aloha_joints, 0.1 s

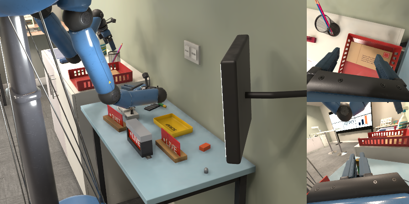R joints -9 11 67 88 -100 77, 414 60 139, -32 95 0, 95 32 1, 13. L joints 31 31 97 3 -103 142, 586 509 260, 39 17 -90, -9 -97 -22, 94. Torso joints 725. Base. Camera -508 -1575 824, 51 77 -38, 82 -57 -5
[0.547, 0.534, 1.699, 0.059, -1.792, 2.486, 1.00, -0.159, 0.200, 1.161, 1.536, -1.739, 1.348, 0.14, 0.725, 0.000, 0.000, 0.000]

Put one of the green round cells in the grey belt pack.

[0.547, 0.534, 1.699, 0.059, -1.792, 2.486, 1.00, -0.159, 0.207, 1.134, 1.533, -1.738, 1.328, 0.00, 0.725, 0.000, 0.000, 0.000]
